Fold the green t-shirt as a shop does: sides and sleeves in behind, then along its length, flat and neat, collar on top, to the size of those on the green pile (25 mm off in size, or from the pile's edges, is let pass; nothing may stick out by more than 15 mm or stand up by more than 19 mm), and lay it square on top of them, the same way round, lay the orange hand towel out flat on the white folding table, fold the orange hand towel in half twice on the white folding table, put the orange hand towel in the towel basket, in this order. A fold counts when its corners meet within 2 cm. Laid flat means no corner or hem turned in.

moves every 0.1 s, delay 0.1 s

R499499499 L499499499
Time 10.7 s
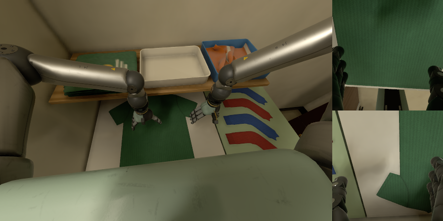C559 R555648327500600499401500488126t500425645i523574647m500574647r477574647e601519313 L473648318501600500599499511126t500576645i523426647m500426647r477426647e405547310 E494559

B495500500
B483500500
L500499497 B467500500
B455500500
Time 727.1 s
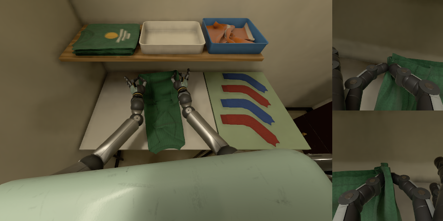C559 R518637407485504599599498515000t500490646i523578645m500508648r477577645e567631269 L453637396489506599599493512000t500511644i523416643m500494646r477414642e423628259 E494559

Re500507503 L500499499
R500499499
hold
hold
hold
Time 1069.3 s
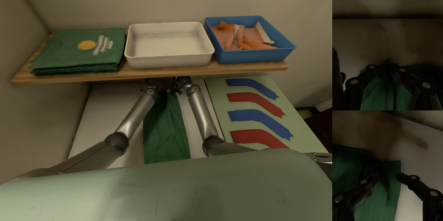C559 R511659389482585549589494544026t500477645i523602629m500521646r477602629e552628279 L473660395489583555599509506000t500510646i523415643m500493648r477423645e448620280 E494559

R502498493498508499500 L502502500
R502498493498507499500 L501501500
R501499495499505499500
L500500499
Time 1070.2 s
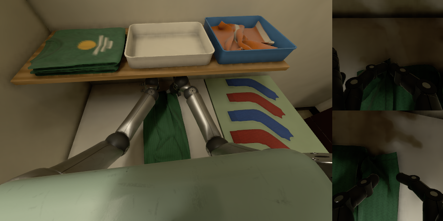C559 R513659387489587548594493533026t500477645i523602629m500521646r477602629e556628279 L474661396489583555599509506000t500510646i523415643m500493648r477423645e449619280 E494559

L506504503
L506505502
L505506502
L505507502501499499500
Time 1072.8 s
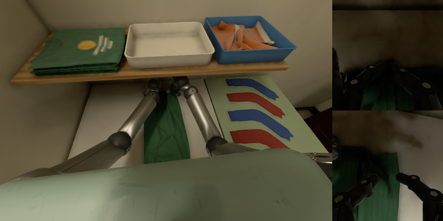C559 R513659387489587548594493533026t500477645i523602629m500521646r477602629e556628279 L475670397490582556599509506000t500510646i523415642m500493648r477423645e451619280 E494559

L500499499
Lt500465477i500495497m500547460r500499500
Lt500475484i500492495m500537473r500493497
Lt500494495i500487490m500511492r500486493
L499499499500500499500t500509499i500491493m500490498r500483490
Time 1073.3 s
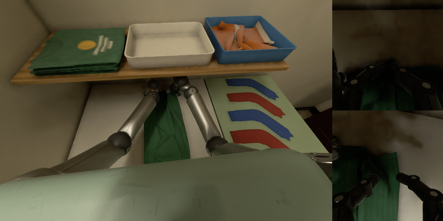C559 R513659387489587548594493533026t500477645i523602629m500521646r477602629e556628279 L475670397490582556599509505000t500510645i523411640m500493648r477419644e451619280 E494559

Lt500511500i500493494m500487499r500487491
Lt500513500m500485500r500487490
Lt500508501i500494495m500492501
L500499499500500499500t500503500i500495496
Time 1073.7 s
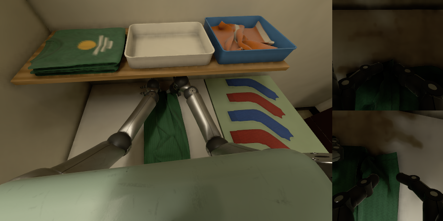C559 R513659387489587548594493533026t500477645i523602629m500521646r477602629e556628279 L475670397491583556600508505018t500518645i523407637m500483646r477404634e451619280 E494559

Lt500499500i500491492r500497498
Lt500495498i500493494m500507498r500501501
Lt500490497i500497497m500513496r500506505
Lt500489496i500502501m500516494
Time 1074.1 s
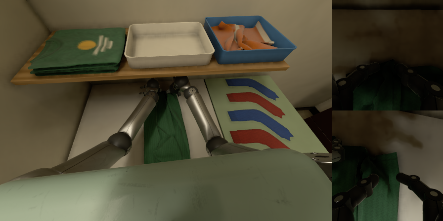C559 R513659387489587548594493533026t500477645i523602629m500521646r477602629e556628279 L475670397491583555600507505019t500519644i523403634m500483646r477398630e451619280 E494559

Lt500492498i500504503m500509497r500506505
Lt500497500i500504503m500502500r500506505
Lt500500501m500497502r500507505
Lt500501502i500498499m500496503r500506504
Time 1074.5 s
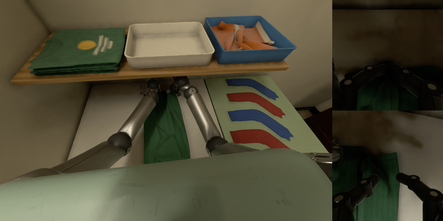C559 R513659387489587548594493533026t500477645i523602629m500521646r477602629e556628279 L475670397491583555600507505002t500512642i523410640m500492643r477405636e451619280 E494559

L499495499i500496497m500496502r500502501
L499490499t500501501i500495496m500497502r500501500
L499486499501499501500i500494496r500498499
L499485499500499502500t500506501i500492494m500494502r500488490
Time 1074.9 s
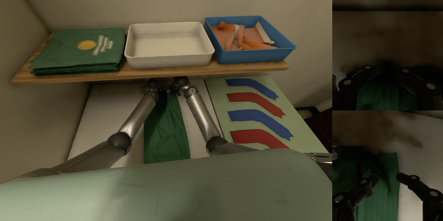C559 R513659387489587548594493533026t500477645i523602629m500521646r477602629e556628279 L475668397491583556600507505006t500513644i523408638m500489645r477410639e451619280 E494559

L498486499t500508501i500491493m500493501r500488491
L498491498t500507501
L498497498
Li500498498r500499499
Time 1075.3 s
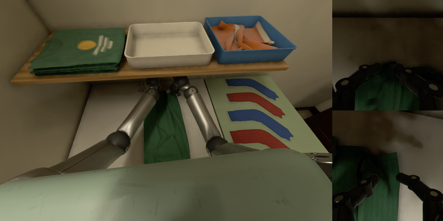C559 R513659387489587548594493533026t500477645i523602629m500521646r477602629e556628279 L475663397489583555599509506018t500519645i523399631m500483646r477398630e450619281 E494559

L500499499
L499497498
L495494495499500500500
L491491491498501499500i500497497
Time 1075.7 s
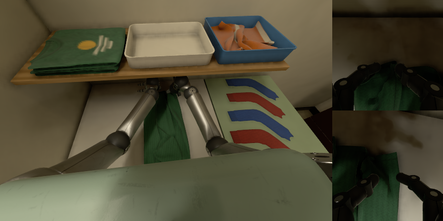C559 R513659387489587548594493533026t500477645i523602629m500521646r477602629e556628279 L474662396489583555599509506021t500521645i523399631m500481646r477398629e449619281 E494559

L489489489498501499500
L488490488498501499500
L489491487497501499500
L489491485
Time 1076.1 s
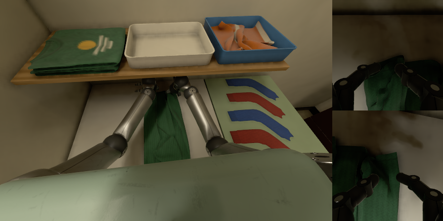C559 R513659387489587548594493533026t500477645i523602629m500521646r477602629e556628279 L470659393491584553600507505021t500521645i523399631m500481646r477398629e446621278 E494559

L490491484497500500500
L490493483497500500500
L491493484498500500500
L493495483498500500500
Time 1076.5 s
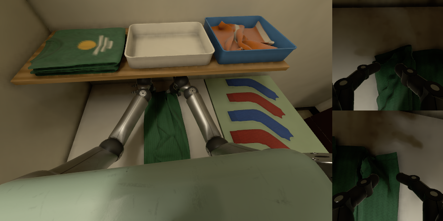C559 R513659387489587548594493533026t500477645i523602629m500521646r477602629e556628279 L465655385492587549600507504021t500521645i523399631m500481646r477398629e441624274 E494559

L494496484497499500500
L495497486
hold
L499499497
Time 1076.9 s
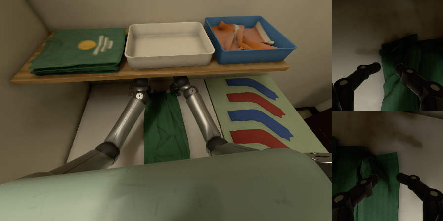C559 R513659387489587548594493533026t500477645i523602629m500521646r477602629e556628279 L463654380492588547600507504021t500521645i523399631m500481646r477398629e438625272 E494559

hold
hold
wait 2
Le497500500
hold
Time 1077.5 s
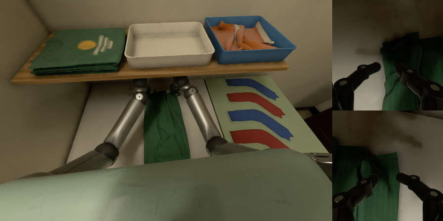C559 R513659387489587548594493533026t500477645i523602629m500521646r477602629e556628279 L463654379492588547600507504021t500521645i523399631m500481646r477398629e436625271 E494559

Le495500499
R498500502500499500500 L500500502500503500500
R495501505500497500500 L499501506501506500500
R493502507500495501500 L500503509501508499500
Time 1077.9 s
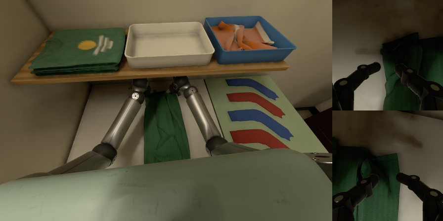C559 R512659388489587548594493534026t500477645i523602629m500521646r477602629e556628280 L463654380493588547600507501022t500521645i523399631m500481646r477398629e435625271 E494559

R493503508500495501500 L500503509501509499500
R492503508500495501500 L500503509501511499500
R492503506500494501500 L500503509502511500500
R493503504501494501500 L501504508502511500500
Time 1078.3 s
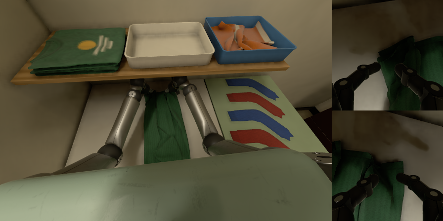C559 R509661391484587547591495542026t500477645i523602629m500521646r477602629e552626282 L463656384501587549599506487022t500521645i523399631m500481646r477398629e441626270 E494559

R493503503501494501500 L502504507502512499500
R493503501500494500500 L502504507501512499500e509498504
R494502501500494500500 L503504506501511499500e506497506
R495502500500494501500 L503504505501510498500e508496505
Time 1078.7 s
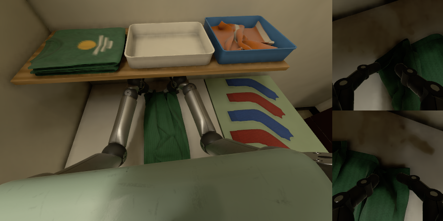C559 R505662393478587545586495551026t500477645i523602629m500521646r477602629e549625284 L464658388511586549595506468022t500521645i523399631m500481646r477397629e447625271 E494559

R495502499500495501500 L504503504502510498500
R496502499499495501500 L504502503502509499500
R497502500499496501500 L504502503501508499500
R498501500500497500500 L503502502500506499500
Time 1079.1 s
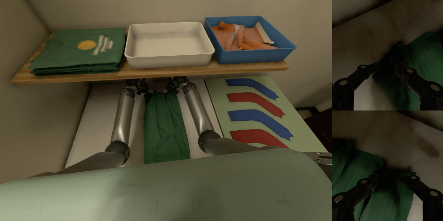C559 R504664393474587543582497556026t500477645i523602629m500521646r477602629e547625285 L466660390519585549590505457022t500521645i523399631m500481646r477398629e449624272 E494559

hold
hold
R500498498
hold
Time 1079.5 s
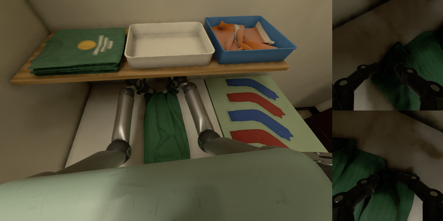C559 R503664393474587542581496558026t500477645i523602629m500521646r477602629e547624285 L467661391521585548588505453022t500521645i523399631m500481646r477397629e451624273 E494559

R500499499500498500500
R500500499500496500500
R500501499500494500500
R501502499500493500500
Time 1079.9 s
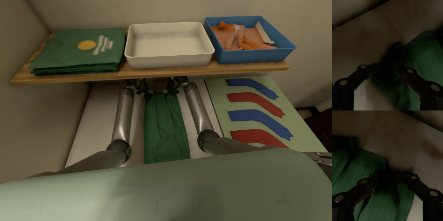C559 R503665393471587541578496562026t500477645i523602629m500521646r477602629e546624285 L467661391521585548588505453022t500521645i523399631m500481646r477398629e451624273 E494559

R501503499500492501500
R501505498500492501500
R501508499500493500500
R500511499500494500500
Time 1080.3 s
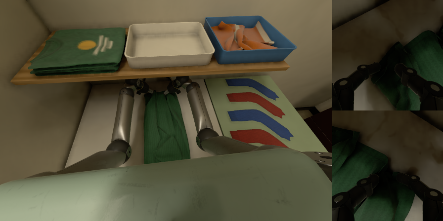C559 R503667392467586538571497570026t500477645i523602629m500521646r477602629e545623286 L467661391521585548588505453022t500521645i523399631m500481646r477397629e451624273 E494559

R500508499501496500500
hold
hold
hold
Rt500501500
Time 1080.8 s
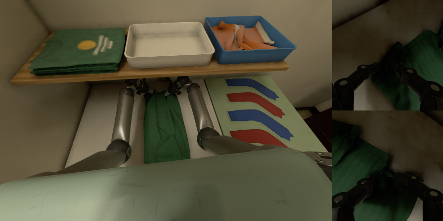C559 R503669392465586537568496573026t500477645i523602629m500521646r477602629e546623287 L467661391521585548588505453022t500521645i523399631m500481646r477397629e451624273 E494559

Rt500504500m500497500
R500499499500500499500t500505500m500496500
R500499499501500499500t500505500m500496500
Rt500505500m500496500
R500499499501500499500t500505500m500496500
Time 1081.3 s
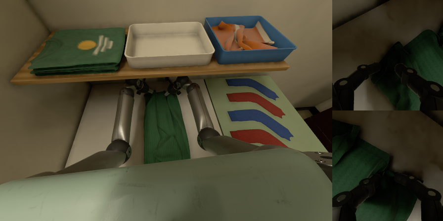C559 R503670392466586537568495573018t500482645i523602629m500518646r477602629e546623287 L467661391521585548588505453022t500521645i523399631m500481646r477398629e451624273 E494559

R500499499t500505500m500496500
Rt500505500m500496500
R500499499501500500500t500505500m500496500
R500499499501500499500t500505500m500496500
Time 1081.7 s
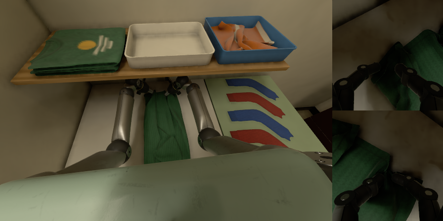C559 R503670393467586538568494573009t500487645i523602629m500513646r477602629e547623287 L467661391521585548588505453022t500521645i523399631m500481646r477398629e451624273 E494559

Rt500505500m500496500
Rt500505500m500495500
Rt500505500m500495500
Rt500505500m500495500
Rt500506499m500494499
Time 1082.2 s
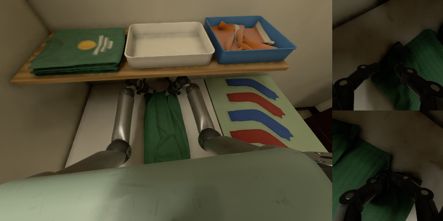C559 R504670393467586538568493573000t500492647i523602629m500510648r477602629e547624286 L467661391521585548588505453022t500521645i523399631m500481646r477398629e451624273 E494559

Rt500507499m500493499
Rt500509496i500499501m500487495
Rt500522488i500495504m500469482r500495504
Rt500533478i500494505m500454465r500494505
Rt500535475i500494505m500451460r500494505
Ri500494505r500494505
R500497499500501500500i500494505r500494505
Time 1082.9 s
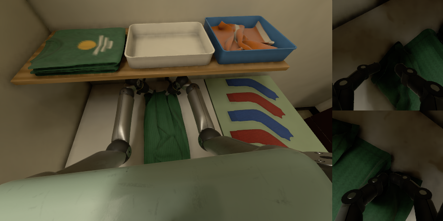C559 R504670393467586538568493573000t500493646i523597633m500509648r477597633e547624286 L467661391521585548588505453022t500521645i523399631m500481646r477397629e451624273 E494559

R501492498500503500500i500493505r500493505
R501488499500505500500i500493504r500493504
R501487499500506500500i500495503r500494504
R502488499501506500500i500494503r500494504
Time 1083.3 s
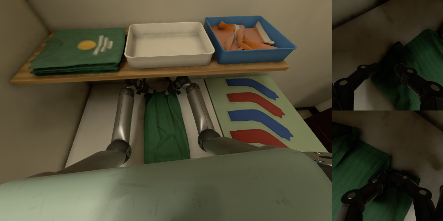C559 R504666392469586540572493569000t500494646i523588640m500509648r477588640e546624285 L467661391521585548588505453022t500521645i523399631m500481646r477397629e451624273 E494559

R503488499501507500500i500493504r500493504
R504489499501508499500r500496502
R504489499500508499500i500494503
R504489499501508500500r500499500
